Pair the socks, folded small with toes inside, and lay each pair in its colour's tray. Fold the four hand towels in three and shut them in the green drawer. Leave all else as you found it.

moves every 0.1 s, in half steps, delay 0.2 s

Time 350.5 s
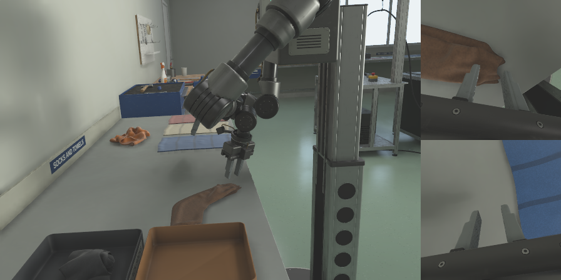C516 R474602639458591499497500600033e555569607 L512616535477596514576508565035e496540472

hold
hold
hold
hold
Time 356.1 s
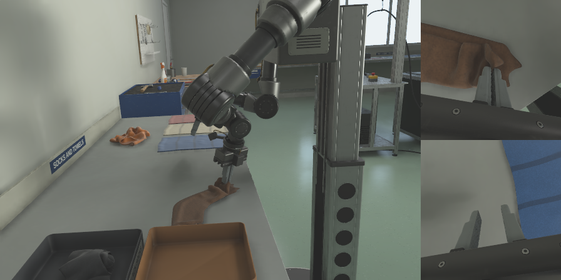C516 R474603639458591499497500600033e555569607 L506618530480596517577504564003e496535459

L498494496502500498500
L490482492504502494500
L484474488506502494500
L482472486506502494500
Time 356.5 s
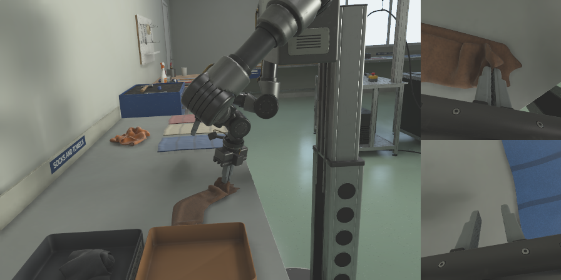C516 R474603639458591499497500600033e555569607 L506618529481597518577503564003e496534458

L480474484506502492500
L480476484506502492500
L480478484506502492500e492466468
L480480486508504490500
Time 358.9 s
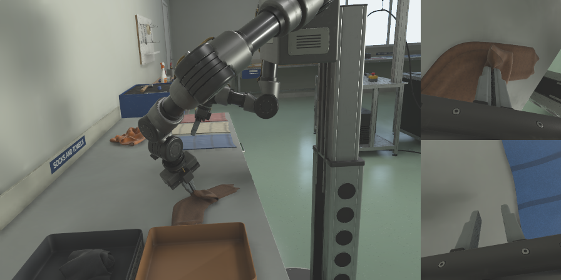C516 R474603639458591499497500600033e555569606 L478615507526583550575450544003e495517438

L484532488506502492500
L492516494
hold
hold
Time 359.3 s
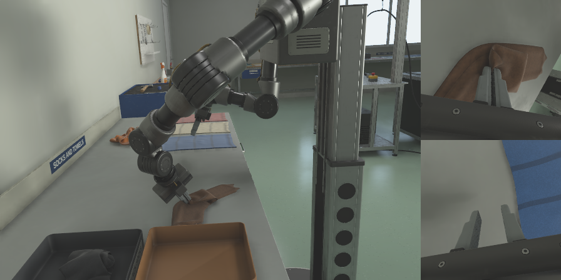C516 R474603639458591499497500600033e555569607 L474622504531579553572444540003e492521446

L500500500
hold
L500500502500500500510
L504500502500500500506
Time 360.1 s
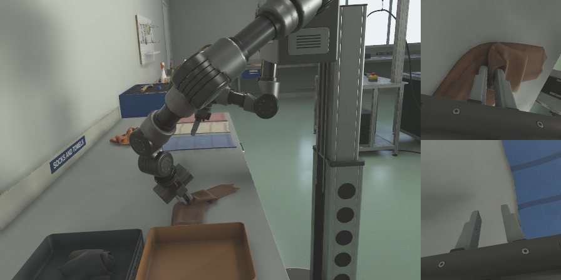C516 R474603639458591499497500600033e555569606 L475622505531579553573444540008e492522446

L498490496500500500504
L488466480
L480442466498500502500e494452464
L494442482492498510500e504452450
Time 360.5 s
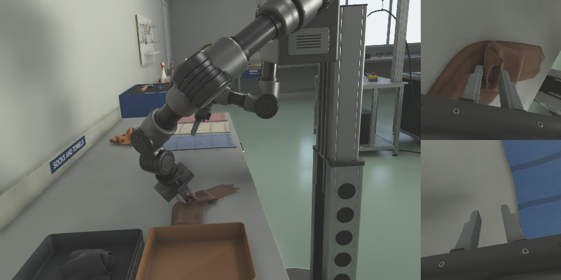C516 R474603639458591499497500600033e555569606 L475620505531579553573444540026e493521445

L520458512484494518503
L550470546482492524500
L566474566480492526500
L573482573480492524500
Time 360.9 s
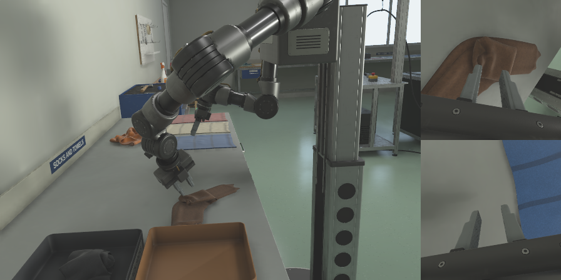C516 R474603639458591499497500600033e555569607 L476610503523585547576454546029e494513436

L572488571482492524500
L566496560484492520500
L560504550488494516503e486530546
L556510548488496514500e486536554
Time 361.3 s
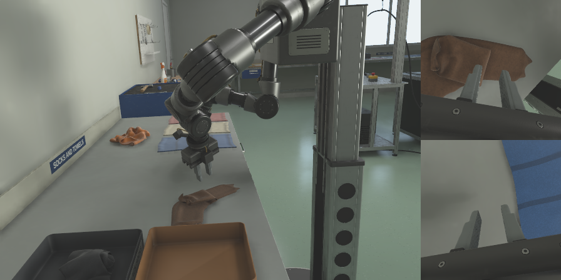C516 R474603639458591499497500600033e555569607 L491607517505593536579474556029e496516435

L554514546488496514500e488540562
L554518544488496514500e492546570
L554524542490496514500e493548576
L554532540490496514500
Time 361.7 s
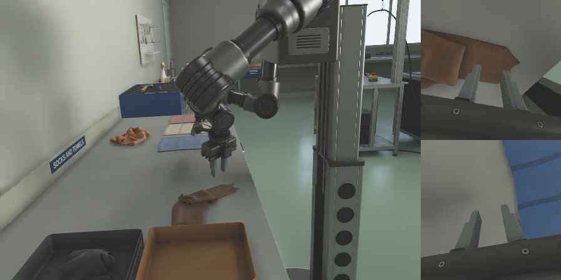C516 R474603639458591499497500600033e554569606 L502609527494596528579487560032e494524446

L548534536490494512500
L530522522492496508500
hold
hold
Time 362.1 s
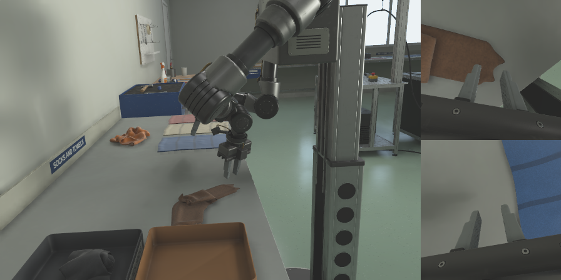C516 R474603639458591499497500600033e555569607 L511614534485596522578497563032e494534461

hold
hold
L500504500
L500508500
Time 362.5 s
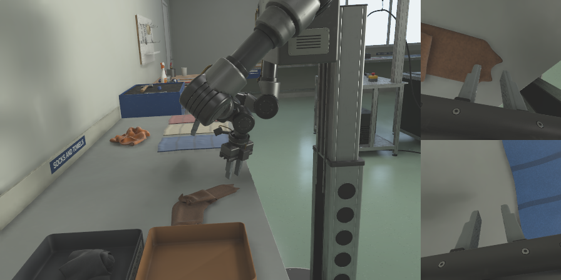C516 R474603639458591499497500600033e555569607 L513615535484597520577500563032e494536464

L500510498
L498510496500500500497
L498512494
L498512496
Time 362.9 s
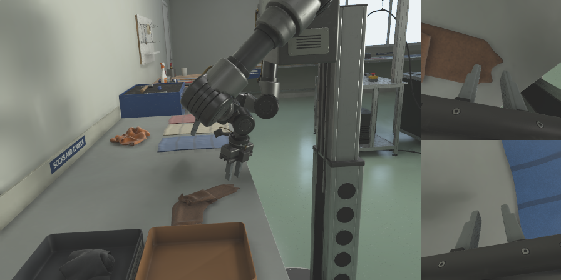C516 R474603639458591499497500600033e555569607 L513617535484597520577500563032e495536464

L498510496
L498510496
L498512496
L498512496500500502500
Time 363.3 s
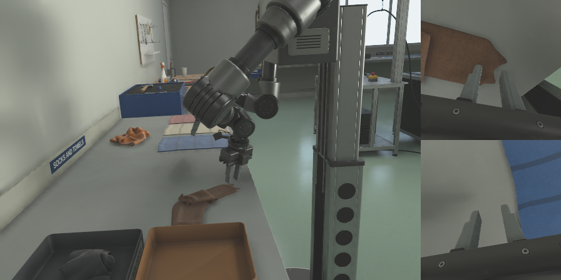C516 R474603639458591499497500600033e555569607 L512619534484597520577500563029e496537462

L498512496
L498510496
L498510496
L498510496
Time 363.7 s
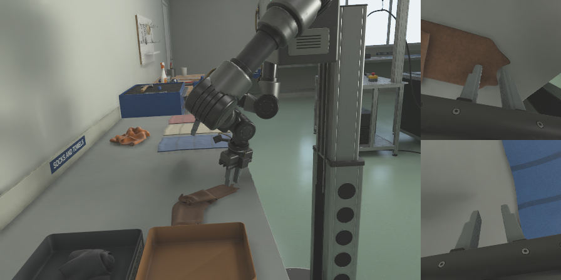C516 R474603639458591499497500600033e555569607 L512622533483597520577500563029e497538460

L498512496
L498508498
hold
L500500500
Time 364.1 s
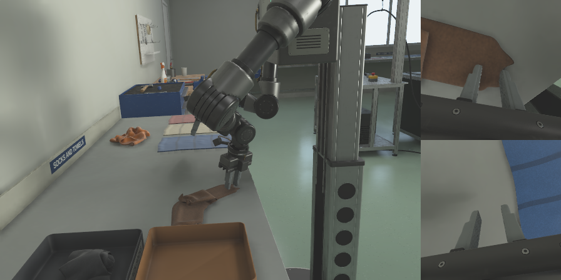C516 R474603639458591499497500600033e555569607 L511624532483597520577500563029e498538459

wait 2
L500500500
L500502500
L500504502
L500504502
L500504502500500500497
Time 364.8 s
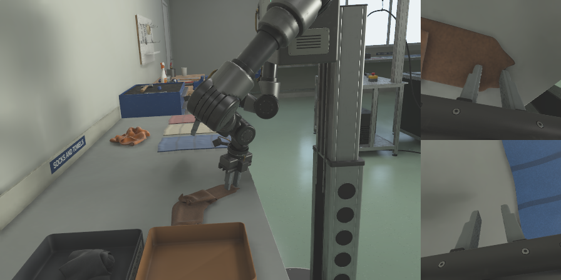C516 R474603639458591499497500600033e555569607 L511625532483597520577500563029e499538459

L498504500
L498504500
hold
L498504500500500500490
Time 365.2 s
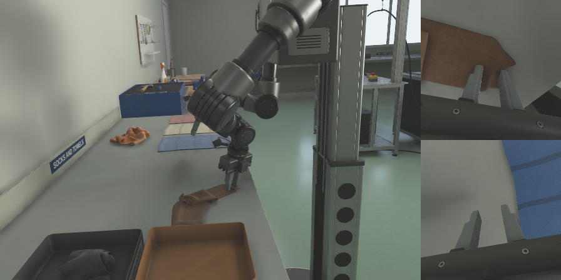C516 R474603639458591499497500600033e555569607 L511625532483597520577501563026e499538459

L494504496
L492504494500500498492
L488504490500500500492
L490504492
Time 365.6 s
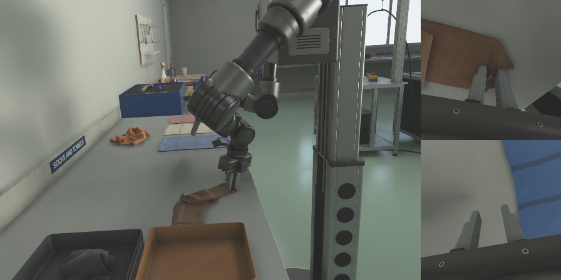C516 R474603639458591499497500600033e555569607 L510625532483597520577501563009e499538459

L492504492500500500495
hold
hold
hold
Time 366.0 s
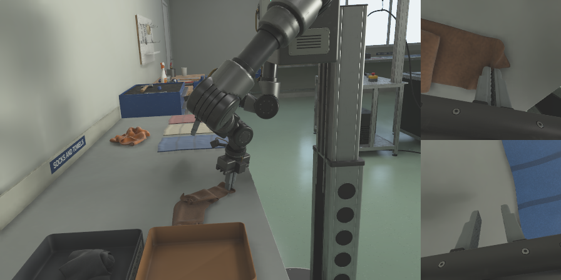C516 R474603639458591499497500600033e555569607 L509625531483597520577500563003e499537457

hold
L490486492502500498500
L482472486502500496500
L476464484504500496500
L478466482502500496500
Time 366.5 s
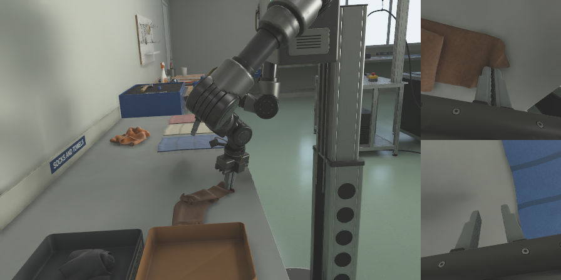C516 R474603639458591499497500600033e555569607 L508623530484597521577499563003e498536456

L478466482504500496500
L478470482504500494500
L478472482506502492500
L476472482508504490500
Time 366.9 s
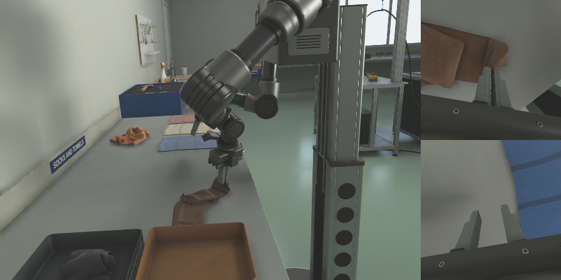C516 R474603639458591499497500600033e555569607 L503616526487596523577495563003e496530451

L476472482510504490500
L476474482510502488500e496462466
L476478480510502488500
L474480480508504488500
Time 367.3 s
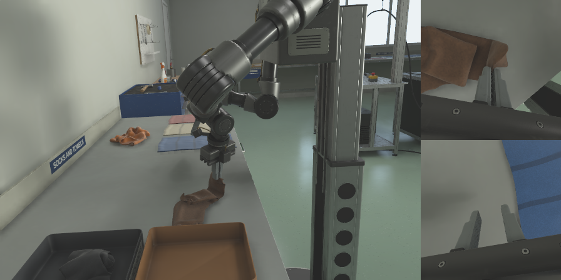C516 R474603639458591499497500600033e555569607 L498611522494596529578487561003e495524444

L474484480510504490500
L474490478510504488500
L474500476510502486500
L472506476512502486500
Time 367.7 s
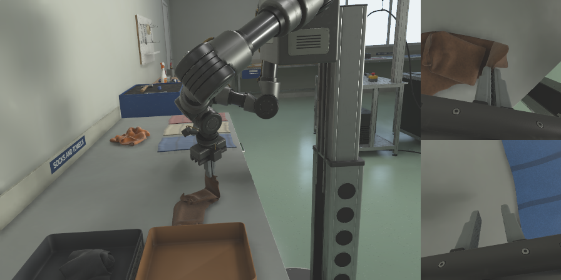C516 R474603639458591499497500600033e555569607 L493607518502594535578476558003e495517438

L472514476514504486500
L472520472514504486500
L474522474512504486500
L476524476512504486500
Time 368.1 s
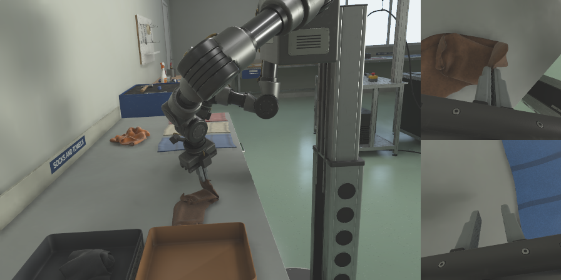C516 R474603639458591499497500600033e555569607 L488609513512590543576464554003e497515433

L478524480510504488500
L480526480508502490500
L480526482508502492500
L482528482506502492500
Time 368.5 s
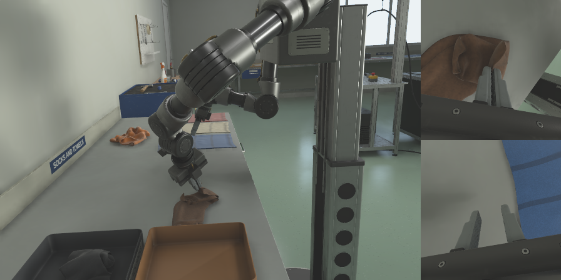C516 R474603639458591499497500600033e555569607 L483614509522584549574453548003e497516434

L484528484506502492500
L486528486506502492500
L492518492
L496508496
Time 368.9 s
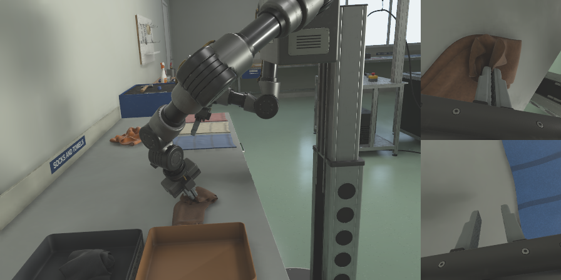C516 R474603639458591499497500600033e555569607 L479619505527580553571446545003e496519438

hold
hold
hold
hold
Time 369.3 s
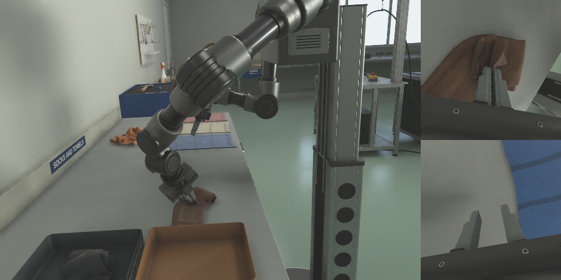C516 R474603639458591499497500600033e555569607 L478621504528579554571445544003e495521441

hold
L504500504502500500510
L510500506500500500512
L510498506
L506496504500500500512
L502494502
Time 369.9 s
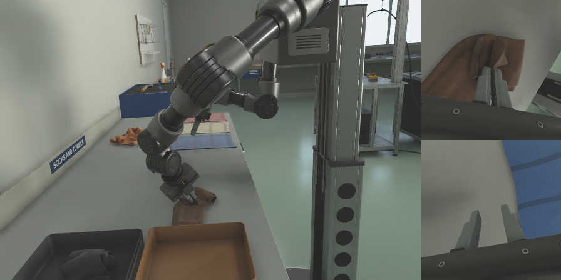C516 R474603639458591499497500600033e555569607 L479621505528579554571445544010e495521440

L500490496500500500504
L488464478
L480442460500498500500e498452462
L480448452494488504500
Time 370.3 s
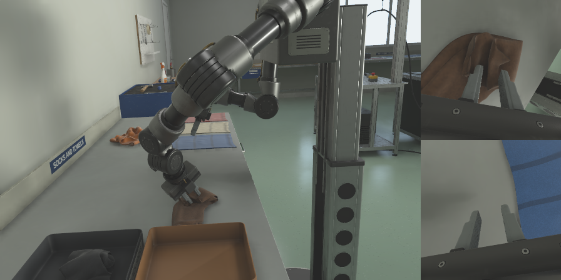C516 R474603639458591499497500600033e555569607 L480620505528579554571445544026e496520439

L488472452488478508500
L492486456486472510500
L492488458486470512503
L494490460486470512500
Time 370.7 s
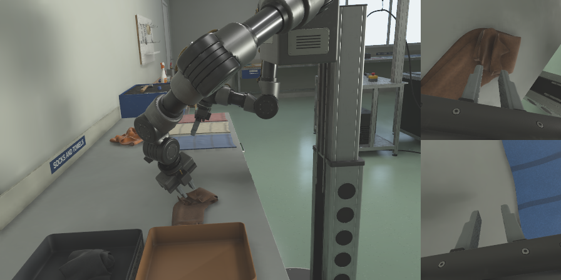C516 R474603639458591499497500600033e555569607 L476611496522582552569449552026e498512430

L494490460486470512500
L494494460486470512500
L494496462486470512500
L496498462486470512500
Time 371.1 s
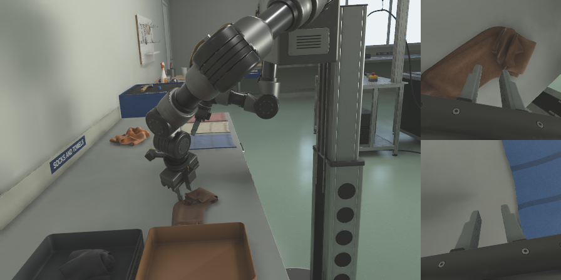C516 R474603639458591499497500600033e555569607 L475609488504588547560460570029e507510420

L494498464486472512500
L496502466484472508500
L498504468484472504500
L500506468486472502500e506496494
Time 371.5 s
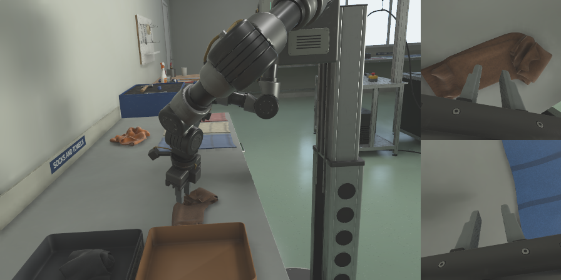C516 R474603639458591499497500600033e555569607 L474608480488592536546473584029e514508414

L502508468486472502500e504498496
L504512468486472502500e502502500
L506516470486472502500
L508518470486472502500
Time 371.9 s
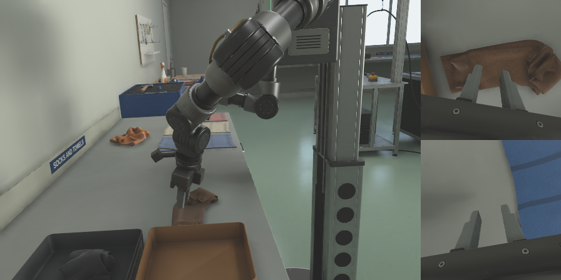C516 R474603639458591499497500600033e555569608 L474609473480595523529483594029e515508413

L508520472484472502500
L508520472484472502500
L508520476486474502500
L506514486492482500500
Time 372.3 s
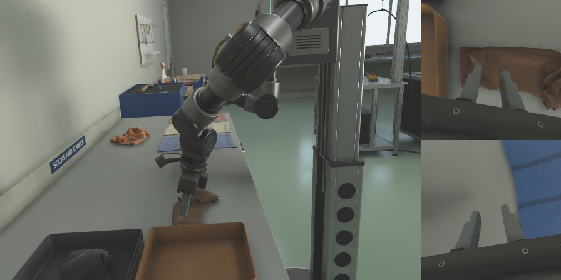C516 R474603639458591499497500600033e555569607 L475613467475596509509493599029e516510414

hold
hold
L500500500
hold
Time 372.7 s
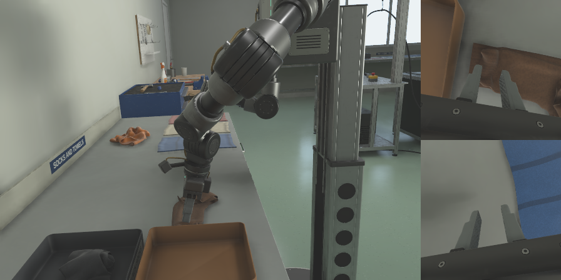C516 R474603639458591499497500600033e555569607 L476616464474597500496499600029e515512415

L500502500500500500503
L500506498
L500510498
L500512498502502500500
L502512498
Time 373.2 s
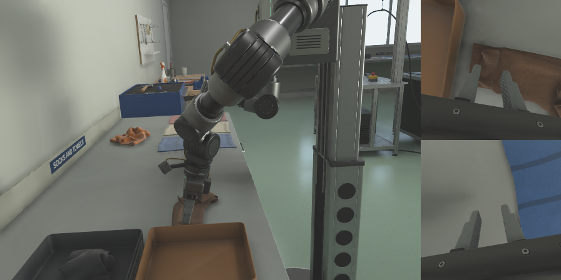C516 R474603639458591499497500600033e555569607 L476616464474597500496499600032e515513415

L502512496
L502512498502500500503
L500512498
L500512498
